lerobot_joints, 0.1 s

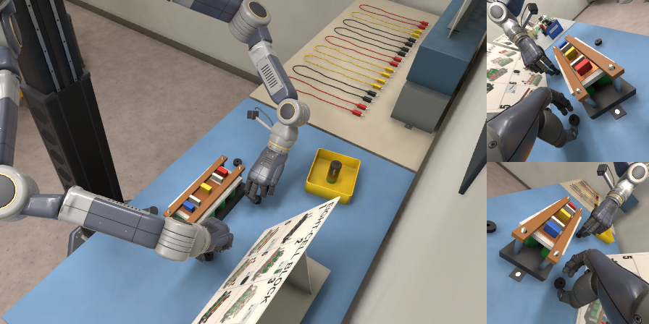R joints 35 57 -89 55 100 -61 -80, 520 -125 41, 0 0 -100, 1 100 0, 32, tips 15 23 125, 24 70 126, 6 70 125, -10 41 66, -21 40 60. L joints 31 62 -97 55 109 -56 -80, 522 99 41, 0 0 -100, 1 100 0, 31, tips 15 -23 124, 24 -70 125, 6 -70 125, -10 -40 66, -21 -39 59. Torso joints 722. Base. Camera 830 -519 889, -34 59 -73, 83 55 5
{"right_j1.pos": 35.2, "right_j2.pos": 57.3, "right_j3.pos": -89.1, "right_j4.pos": 55.3, "right_j5.pos": 99.9, "right_j6.pos": -61.4, "right_j7.pos": -80.5, "right_grip.pos": 33, "right_thumb_x.pos": 15.0, "right_thumb_y.pos": 23.0, "right_thumb_z.pos": 124.9, "right_index_x.pos": 24.0, "right_index_y.pos": 70.2, "right_index_z.pos": 125.6, "right_middle_x.pos": 6.5, "right_middle_y.pos": 69.5, "right_middle_z.pos": 125.4, "right_ring_x.pos": -9.8, "right_ring_y.pos": 40.5, "right_ring_z.pos": 66.5, "right_little_x.pos": -21.2, "right_little_y.pos": 39.5, "right_little_z.pos": 59.7, "left_j1.pos": 31.3, "left_j2.pos": 61.6, "left_j3.pos": -96.8, "left_j4.pos": 54.7, "left_j5.pos": 108.6, "left_j6.pos": -56.0, "left_j7.pos": -80.4, "left_grip.pos": 32, "left_thumb_x.pos": 14.8, "left_thumb_y.pos": -23.5, "left_thumb_z.pos": 124.1, "left_index_x.pos": 23.5, "left_index_y.pos": -69.6, "left_index_z.pos": 125.4, "left_middle_x.pos": 6.0, "left_middle_y.pos": -69.6, "left_middle_z.pos": 125.0, "left_ring_x.pos": -9.9, "left_ring_y.pos": -40.1, "left_ring_z.pos": 65.7, "left_little_x.pos": -21.1, "left_little_y.pos": -39.5, "left_little_z.pos": 59.1, "t1.pos": 721.8, "forward.pos": 0.0, "left.pos": 0.0, "turn_left.pos": 0.0}

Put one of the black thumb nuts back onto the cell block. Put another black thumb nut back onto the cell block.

{"right_j1.pos": 37.0, "right_j2.pos": 56.4, "right_j3.pos": -89.5, "right_j4.pos": 57.5, "right_j5.pos": 98.4, "right_j6.pos": -59.0, "right_j7.pos": -77.0, "right_grip.pos": 33, "right_thumb_x.pos": 15.1, "right_thumb_y.pos": 22.7, "right_thumb_z.pos": 124.9, "right_index_x.pos": 24.0, "right_index_y.pos": 70.2, "right_index_z.pos": 125.6, "right_middle_x.pos": 6.5, "right_middle_y.pos": 69.6, "right_middle_z.pos": 125.3, "right_ring_x.pos": -9.8, "right_ring_y.pos": 40.6, "right_ring_z.pos": 66.5, "right_little_x.pos": -20.9, "right_little_y.pos": 39.5, "right_little_z.pos": 59.4, "left_j1.pos": 31.9, "left_j2.pos": 61.3, "left_j3.pos": -97.2, "left_j4.pos": 55.7, "left_j5.pos": 107.8, "left_j6.pos": -54.1, "left_j7.pos": -77.6, "left_grip.pos": 33, "left_thumb_x.pos": 15.0, "left_thumb_y.pos": -22.7, "left_thumb_z.pos": 124.1, "left_index_x.pos": 23.5, "left_index_y.pos": -69.6, "left_index_z.pos": 125.3, "left_middle_x.pos": 6.0, "left_middle_y.pos": -69.7, "left_middle_z.pos": 125.0, "left_ring_x.pos": -9.9, "left_ring_y.pos": -40.2, "left_ring_z.pos": 65.6, "left_little_x.pos": -20.8, "left_little_y.pos": -39.5, "left_little_z.pos": 59.1, "t1.pos": 721.8, "forward.pos": 0.0, "left.pos": 0.0, "turn_left.pos": 0.0}
